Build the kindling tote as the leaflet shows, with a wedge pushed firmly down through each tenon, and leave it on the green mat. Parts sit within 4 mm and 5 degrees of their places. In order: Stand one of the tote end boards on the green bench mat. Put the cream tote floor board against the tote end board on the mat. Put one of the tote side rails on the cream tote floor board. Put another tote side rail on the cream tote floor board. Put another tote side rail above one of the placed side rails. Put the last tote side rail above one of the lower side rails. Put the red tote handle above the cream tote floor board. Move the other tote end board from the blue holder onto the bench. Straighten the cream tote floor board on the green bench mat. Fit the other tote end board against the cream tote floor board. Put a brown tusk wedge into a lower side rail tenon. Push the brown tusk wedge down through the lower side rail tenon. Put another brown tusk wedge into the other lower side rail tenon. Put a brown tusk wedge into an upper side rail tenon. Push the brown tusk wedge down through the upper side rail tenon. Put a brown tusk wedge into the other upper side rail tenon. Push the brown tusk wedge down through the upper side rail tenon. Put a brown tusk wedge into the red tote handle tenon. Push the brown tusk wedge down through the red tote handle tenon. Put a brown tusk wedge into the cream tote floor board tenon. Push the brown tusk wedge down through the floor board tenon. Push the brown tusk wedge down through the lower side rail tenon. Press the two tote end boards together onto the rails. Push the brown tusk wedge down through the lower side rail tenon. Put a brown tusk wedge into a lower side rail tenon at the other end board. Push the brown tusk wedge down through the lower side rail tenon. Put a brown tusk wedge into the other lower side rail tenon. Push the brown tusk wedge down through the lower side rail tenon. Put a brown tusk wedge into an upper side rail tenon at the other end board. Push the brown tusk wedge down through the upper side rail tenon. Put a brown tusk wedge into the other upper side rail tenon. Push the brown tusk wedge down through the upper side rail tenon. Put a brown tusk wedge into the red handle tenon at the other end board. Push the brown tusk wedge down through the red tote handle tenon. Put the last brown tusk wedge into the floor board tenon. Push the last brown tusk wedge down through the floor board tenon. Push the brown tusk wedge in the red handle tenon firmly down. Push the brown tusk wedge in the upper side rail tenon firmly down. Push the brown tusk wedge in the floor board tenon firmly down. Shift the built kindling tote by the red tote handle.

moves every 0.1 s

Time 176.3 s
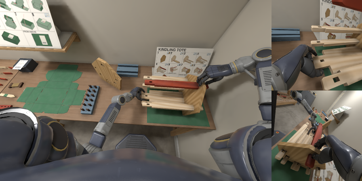C561 R596619328484599502402484510012t516534624i526561626m507561625r490542556l478542551e619589256 L515671335571570495494499400039t515490624i515417626m506456572r490458563l479461557e448631239 E504560

L491498500m500500502r500500502l500500502
L485497501
L482497499r500501501l500500502
L483496497r500501501
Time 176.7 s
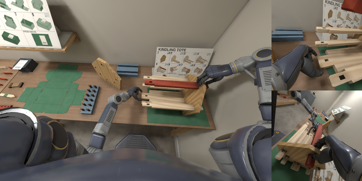C561 R596619328484599502402484510012t516534624i526561626m507561625r490542556l478542551e619589256 L509670335571570495494499400039t515490624i515417626m506456574r490458565l478461559e450631237 E504560

L486494492500501501500
L492492485500501502500r500501501
L496490480501501502500
L498490477501502503500
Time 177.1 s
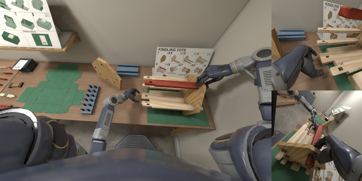C561 R596619328484599502402484510012t516534624i526561626m507561625r490542556l478542551e619589256 L504667329570571495493500400039t515490624i515417626m506456574r490460566l478461560e456629229 E504560

L500490477500502503500
L500490478500502503500
L499492481
L500494487500501502500
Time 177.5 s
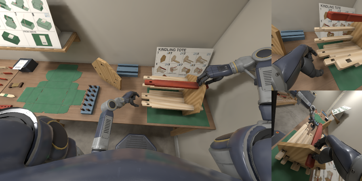C561 R596619328484599502402484510012t516534624i526561626m507561625r490542556l478542551e619589256 L503663320567574494491500400039t515490624i515417626m506456574r490460566l478461560e461625220 E504560

L500497493e507496494
L501499497
hold
hold
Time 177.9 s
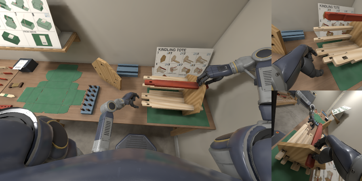C561 R596619328484599502402484510012t516534624i526561626m507561625r490542556l478542551e619589256 L503662318566575493490500401039t515490624i515417626m506456574r490460566l478461560e463624219 E504560

hold
Lt500492500i500508500
Lt500489500i500511500
Lt500489500i500510500
Lt501493499i501508499m500500499r500500499l501500499
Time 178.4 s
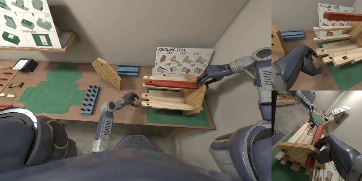C561 R596619328484599502402484510012t516534624i526561626m507561625r490542556l478542551e619589256 L503662318566575493490500401024t515481625i515426626m506456574r490460566l478461560e463624219 E504560

Lt501500500i500502500m500501500r499500500l501500500
Lt500498499i500506499m499500500r499500500
Lt500488498i501513497m500500498r500500498l500499498
Lt500498500i500502500m500499500r501500500l500499500
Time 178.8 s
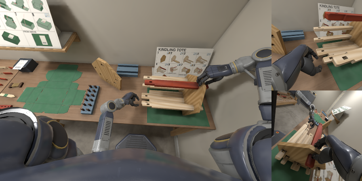C561 R596619328484599502402484510012t516534624i526561626m507561625r490542556l478542551e619589256 L503662318566575493490500401015t515476623i516434624m506457573r490460565l479461559e463624219 E504560

L504500499t500502501i500494501m500500501l500500501
L508501499l500500501
L511502499i499496500
L513501499501500499500i499499500
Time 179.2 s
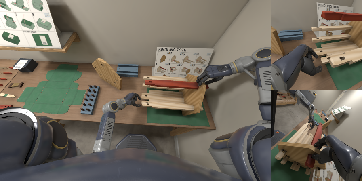C561 R596619328484599502402484510012t516534624i526561626m507561625r490542556l478542551e619589256 L506663318566575493490500401019t515477624i515429625m506457574r491460566l479461559e463624219 E504560

L513502498
L513502498
L511502499
L508501499
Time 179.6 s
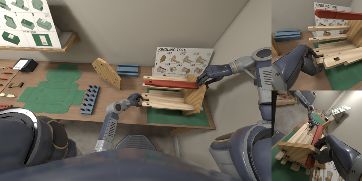C561 R596619328484599502402484510012t516534624i526561626m507561625r490542556l478542551e619589256 L511663317567574493490500401020t515478624i515429625m506457574r491460566l479460559e462624218 E504560

hold
L502500499
hold
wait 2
Lt500494500i500505500
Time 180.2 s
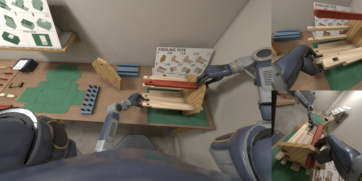C561 R596619328484599502402484510012t516534624i526561626m507561625r490542556l478542551e619589256 L512663317567574494490501401019t515477624i515429625m506457574r491460566l479460559e462624218 E504560

hold
Li500505500
Lt500495500i500505500
Lt500496500i500505500
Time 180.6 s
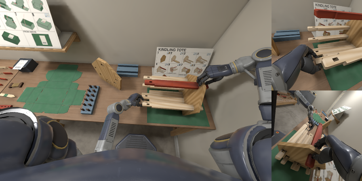C561 R596619328484599502402484510012t516534624i526561626m507561625r490542556l478542551e619589256 L512663317567574494490501401011t515472625i515434626m506457574r491460566l479460559e462624218 E504560

Lt500500499i500501500
Lt501489496i502512496m500500499r500500499l500500499
Lt502477492i504523491m500500497r500500497l500500497
Lt503468487i505530486l501500497
L500500500i505529487m500500497r500500497
Lm500500497r500500497l501499498
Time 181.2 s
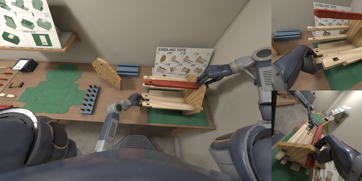C561 R596619328484599502402484510012t516534624i526561626m507561625r490542556l478542551e619589256 L512664317567574494490500401007t516469624i516437625m506457571r491460563l479460557e462624218 E504560

L500499499m500500497l500500498
L500497497500499501500m500500497r499500497l500500498
L500495496500498502500m500500497r499500497l500500498
L501495496
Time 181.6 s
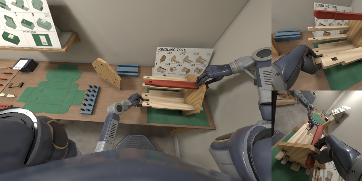C561 R596619328484599502402484510012t516534624i526561626m507561625r490542556l478542551e619589256 L512662316566575495491500400007t515469624i515437625m506456568r490460559l479460554e464623217 E504560

L503497497500499501500m500500497r500499498l500499498
L503499497
L501501498500500499500m500500497l500499498
L501503499m500499498r500499499
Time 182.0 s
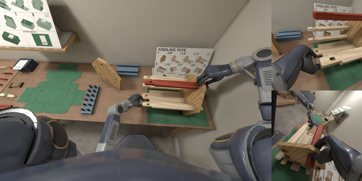C561 R596619328484599502402484510012t516534624i526561626m507561625r490542556l478542551e619589256 L512662316565576495492500400007t515469624i515437625m506456565r490459557l478459552e464622215 E504560

L501503500500500499500
L501502500
Lr500498499
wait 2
Lt502484495i503516495
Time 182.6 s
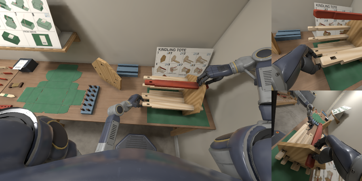C561 R596619328484599502402484510012t516534624i526561626m507561625r490542556l478542551e619589256 L512663316566575495492500400008t515469624i515436625m506455563r490457556l478459551e464623215 E504560

Lt501500500i500501500r500501500
Lt500502500i500499500
Lt500503500i500498500
Lt500503500i500497500
Lt500506500i500494500m500500502r500501502l500501501
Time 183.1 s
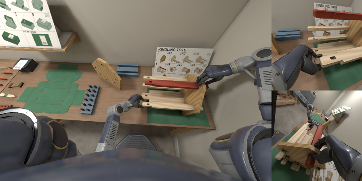C561 R596619328484599502402484510012t516534624i526561626m507561625r490542556l478542551e619589256 L512663316566575495492500400013t515473624i515434625m506455563r490458556l478459551e464623215 E504560

Lm500500506r500501504l501502505
Li500497500l500501504
Lm500500506r500501506l500501503
L500500500m500500502l500500502
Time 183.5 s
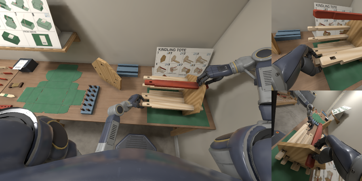C561 R596619328484599502402484510012t516534624i526561626m507561625r490542556l478542551e619589256 L512663316566575495492500400020t514477624i515429625m506456568r490459560l478460555e464623215 E504560

L499500500m500500502r500501504
L497500500m500500502l501500502
L493499500r500500502
L488498501m500500502l500500502
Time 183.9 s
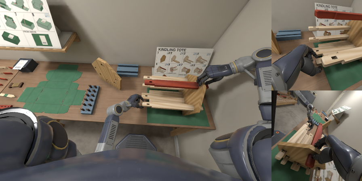C561 R596619328484599502402484510012t516534624i526561626m507561625r490542556l478542551e619589256 L510663316566575495492500400020t514478624i515429625m506456572r490460565l479461557e464623215 E504560

L486497501m500500502l500500502
L485497501
L487498500
L491499500
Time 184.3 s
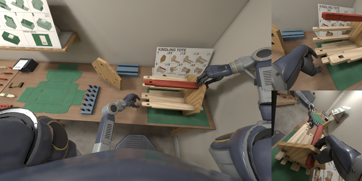C561 R596619328484599502402484510012t516534624i526561626m507561625r490542556l478542551e619589256 L504662316566575495492500400020t514478624i515429625m506456574r490460566l479461559e463623215 E504560

L496499500
hold
hold
hold
L496495503501501501500t501506500i500494500
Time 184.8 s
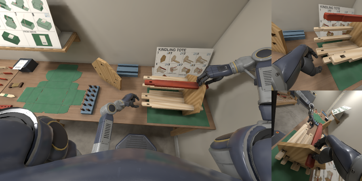C561 R596619328484599502402484510012t516534624i526561626m507561625r490542556l478542551e619589256 L503661316566575495492500400020t514478624i515429625m506456574r490460566l479461559e463623215 E504560

L491489507502502503500
L484480512503504506500
L478472517504505508500
L474469520504505509500
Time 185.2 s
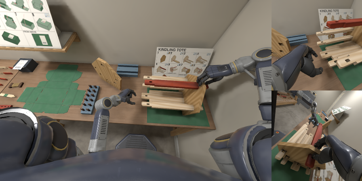C561 R596619328484599502402484510012t516534624i526561626m507561625r490542556l478542551e619589256 L495653322560580496487504401029t515483624i515423625m506456574r490460566l479461559e460626222 E504560

L473468521505506509500m500501501
L472467521505506509500
L472468522505506509500
L473469523505506509500
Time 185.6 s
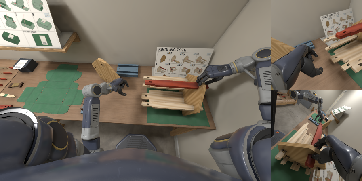C561 R596619328484599502402484510012t516534624i526561626m507561625r490542556l478542551e619589256 L484641330549587497479509403029t515484624i515423625m506457575r490460566l479461559e450631239 E504560

L473469523504506509500
L472469523504506509500
L472470524504506508500
L473471524505506508500e468488543
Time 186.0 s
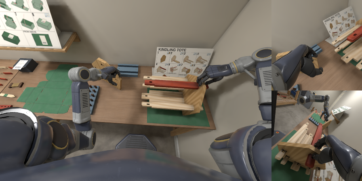C561 R596619328484599502402484510012t516534624i526561626m507561625r490542556l478542551e619589256 L469626342535594499467512406029t515484624i515423625m506457575r490460566l479461559e438630259 E504560

L473471524505506509500e468484540
L472472525505506509500
L473472526505506509500
L474475528505506509500
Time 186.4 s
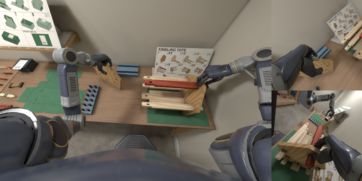C561 R596619328484599502402484510012t516534624i526561626m507561625r490542556l478542551e619589256 L456613354522597504456513411029t515484624i515423625m506457575r490460566l479461559e425622276 E504560

L475478531506506508500
L478484533506505507500
L482491533506505506500
L489497526505504505500
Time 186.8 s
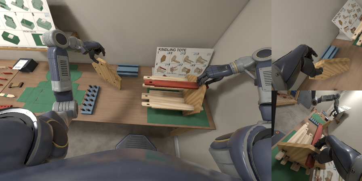C561 R596619328484599502402484510012t516534624i526561626m507561625r490542556l478542551e619589256 L445606369512599510447515417029t515484624i515423625m506457575r490460566l479461559e418612287 E504560

L495500517504502503500
L499500507
hold
L501499499501500500500
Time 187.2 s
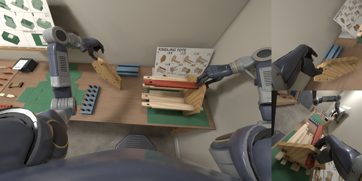C561 R596619328484599502402484510012t516534624i526561626m507561625r490542556l478542551e619589256 L443606373510599514445517418029t515484624i515423625m506457575r490460566l479461559e417610289 E504560

hold
L502500500
hold
Lt500503501i501496501m500500504
Lt499512501i503486501m499498520
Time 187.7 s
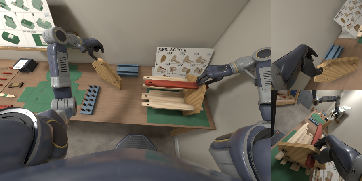C561 R596619328484599502402484510012t516534624i526561626m507561625r490542556l478542551e619589256 L443606374510598514445517418030t515484624i515422626m506457576r490460566l479461559e417610289 E504560

Lt500521501i505481501m498477542
Lt500521499i506477498m500445544
Lt500517498i506485498m501447528
Lm502460508
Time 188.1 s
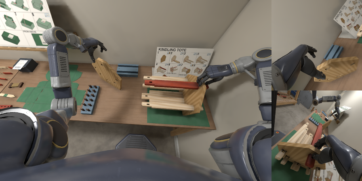C561 R596619328484599502402484510012t516534624i526561626m507561625r490542556l478542551e619589256 L443606373510598514445517418089t515508624i522396625m505411626r490460566l479461559e417610289 E504560

L502499499m501482500
Lm500492499
hold
L502500499t500490502i500507501m500504500
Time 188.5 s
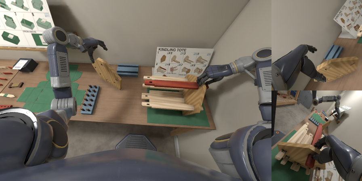C561 R596619328484599502402484510012t516534624i526561626m507561625r490542556l478542551e619589256 L443606373510598514445517418096t515512623i524395624m506394625r490460566l479461559e417610289 E504560

L502505499t500482502i500516501m500512500
L503510499m500512500
L503516498t500489500i500512500m500512500
L503518498500501501500t500489500i500512500m500512500
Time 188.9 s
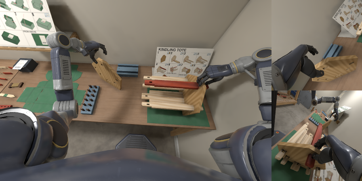C561 R596619328484599502402484510012t516534624i526561626m507561625r490542556l478542551e619589256 L443612373510599514445517419067t515493625i524413625m506409625r490460566l479461559e418613286 E504560

L503516499t500487500i500512500m500512500
L502513500t500488500i500512500m500512500
L502511499t500497500i500505500m500512500
L502510499t500498500i500504500m500505500
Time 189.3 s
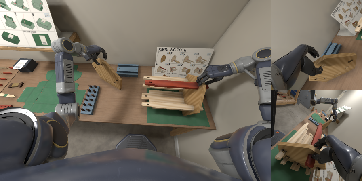C561 R596619328484599502402484510012t516534624i526561626m507561625r490542556l478542551e619589256 L443618373509599514444517419042t515482625i524425625m506424625r490460566l479461559e420615284 E504560

L502507499t500502500i500501500
L502504499t501494499i500504500m500501500
L501502500t500497500i500501500m500503500
Lt500494499i500503499m500503499
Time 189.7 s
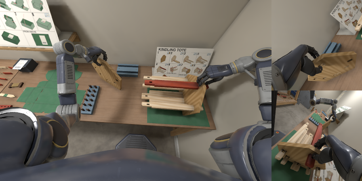C561 R596619328484599502402484510012t516534624i526561626m507561625r490542556l478542551e619589256 L443620373510599514444517419037t515479624i524428625m506426625r490460566l479461559e421616283 E504560

Lt500501500i500499500m500501500
L502499499t500501500
Lt500497500i500503500m500503500
Lm500505500
Lt500495500i500505500m500505500
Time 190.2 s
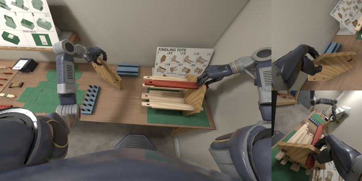C561 R596619328484599502402484510012t516534624i526561626m507561625r490542556l478542551e619589256 L443620373509599514444517419031t515476624i524431625m506429625r490460566l479461559e421616283 E504560

Lt500496500i500504500m500504500
Lt500497500i500504500m500505500
Lt500496500i500504500m500505500
Lt500496500i500504500m500505500
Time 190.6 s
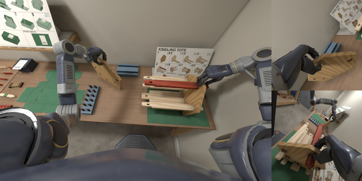C561 R596619328484599502402484510012t516534624i526561626m507561625r490542556l478542551e619589256 L443620373509599514444517419020t515471624i524436625m506436625r490460566l479461559e421616283 E504560

Lt500496500i500504500m500505500
Lt500496500i500504500m500505500
Lt500501500i500504500m501500500
Lt500494498i499502499m500503498
Lt501481494i498507497m500508496r500499498l500500498
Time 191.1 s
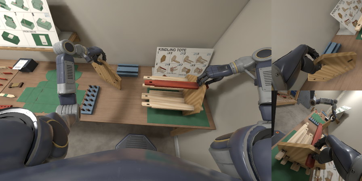C561 R596619328484599502402484510012t516534624i526561626m507561625r490542556l478542551e619589256 L443620373509599514444517419015t515469624i524439625m506439625r490460566l479461559e421616283 E504560

Lt503470488i498512495m499513494r500500497
Lt504469487i498514495m499515493l501500497
Li498515494r500500497
L502496499t503471487m499516493r500500497l501499498
L502492499l500500498
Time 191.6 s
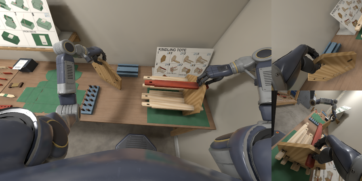C561 R596619328484599502402484510012t516534624i526561626m507561625r490542556l478542551e619589256 L443620373509599514444517419012t515467624i524439625m507439625r491460562l479461556e421616283 E504560

L502486500r499500497l500500498
L502480500
L502475499i497514495r500499497l500499498
L502476499
